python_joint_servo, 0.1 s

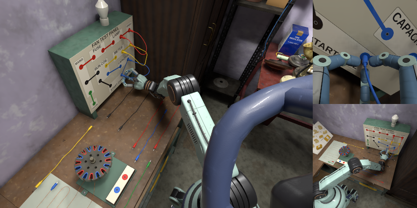R joints 42 59 78 133 67 -69, 655 -405 130, 100 1 0, 1 -99 16, 18, tips 0 -18 132, 15 8 132, -15 9 132. Torso joints 265. Base. Camera 140 236 852, 26 -58 -77, -88 -46 5
arm.servo_j([0.740, 1.031, 1.355, 2.318, 1.174, -1.202])
arm.gripper.move(0.018)
arm.move_thumb(0.000, -0.018, 0.132)
arm.move_index(0.015, 0.008, 0.132)
arm.move_middle(-0.015, 0.009, 0.132)
torso.move(0.265)
base.move(0.000, 0.000, 0.000)

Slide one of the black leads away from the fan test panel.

arm.servo_j([0.739, 1.029, 1.359, 2.324, 1.172, -1.205])
arm.gripper.move(0.021)
arm.move_thumb(0.000, -0.019, 0.132)
arm.move_index(0.016, 0.009, 0.132)
arm.move_middle(-0.016, 0.010, 0.133)
